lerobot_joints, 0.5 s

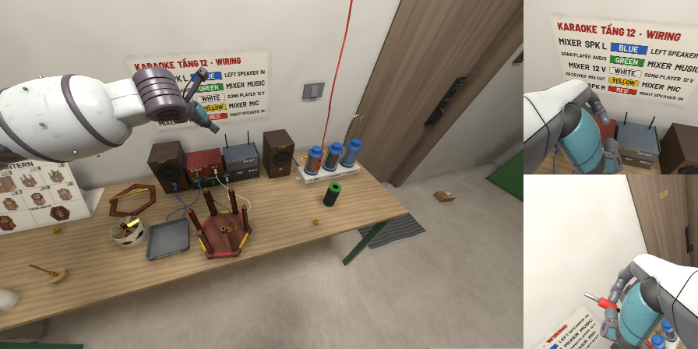R joints 113 51 -59 111 65 -87 115, 674 -167 826, 53 62 -58, 77 -64 0, 0, tips 26 43 133, 29 70 135, 9 56 78. L joints 92 58 -78 126 45 -80 120, 676 176 429, 36 -43 -83, -77 -64 0, 15, tips 24 -33 133, 26 -83 135, 9 -54 93. Torso joints 560. Base. Head 0 45. Camera 120 0 743, 71 0 -71, 0 -100 0
{"right_j1.pos": 113.2, "right_j2.pos": 51.4, "right_j3.pos": -58.7, "right_j4.pos": 111.3, "right_j5.pos": 64.9, "right_j6.pos": -86.8, "right_j7.pos": 114.6, "right_grip.pos": 0, "right_thumb_x.pos": 26.4, "right_thumb_y.pos": 42.7, "right_thumb_z.pos": 132.7, "right_index_x.pos": 29.3, "right_index_y.pos": 69.9, "right_index_z.pos": 134.9, "right_middle_x.pos": 8.7, "right_middle_y.pos": 56.3, "right_middle_z.pos": 78.2, "left_j1.pos": 92.0, "left_j2.pos": 58.2, "left_j3.pos": -78.2, "left_j4.pos": 125.6, "left_j5.pos": 44.9, "left_j6.pos": -80.1, "left_j7.pos": 120.1, "left_grip.pos": 13, "left_thumb_x.pos": 23.9, "left_thumb_y.pos": -33.2, "left_thumb_z.pos": 133.1, "left_index_x.pos": 25.6, "left_index_y.pos": -82.9, "left_index_z.pos": 135.3, "left_middle_x.pos": 8.8, "left_middle_y.pos": -54.4, "left_middle_z.pos": 92.7, "t1.pos": 560.5, "forward.pos": 0.0, "left.pos": 0.0, "turn_left.pos": 0.0, "pan.pos": -0.1, "tilt.pos": 44.9}

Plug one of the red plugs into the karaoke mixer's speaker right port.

{"right_j1.pos": 113.3, "right_j2.pos": 51.4, "right_j3.pos": -58.7, "right_j4.pos": 111.3, "right_j5.pos": 64.9, "right_j6.pos": -86.8, "right_j7.pos": 114.6, "right_grip.pos": 0, "right_thumb_x.pos": 29.4, "right_thumb_y.pos": 56.7, "right_thumb_z.pos": 125.8, "right_index_x.pos": 30.2, "right_index_y.pos": 56.0, "right_index_z.pos": 126.1, "right_middle_x.pos": 8.8, "right_middle_y.pos": 56.3, "right_middle_z.pos": 78.1, "left_j1.pos": 92.0, "left_j2.pos": 58.2, "left_j3.pos": -78.2, "left_j4.pos": 125.6, "left_j5.pos": 44.9, "left_j6.pos": -80.1, "left_j7.pos": 120.1, "left_grip.pos": 13, "left_thumb_x.pos": 24.0, "left_thumb_y.pos": -33.4, "left_thumb_z.pos": 133.1, "left_index_x.pos": 26.3, "left_index_y.pos": -83.3, "left_index_z.pos": 135.7, "left_middle_x.pos": 8.8, "left_middle_y.pos": -54.5, "left_middle_z.pos": 92.8, "t1.pos": 560.5, "forward.pos": 0.0, "left.pos": 0.0, "turn_left.pos": 0.0, "pan.pos": -0.1, "tilt.pos": 44.9}
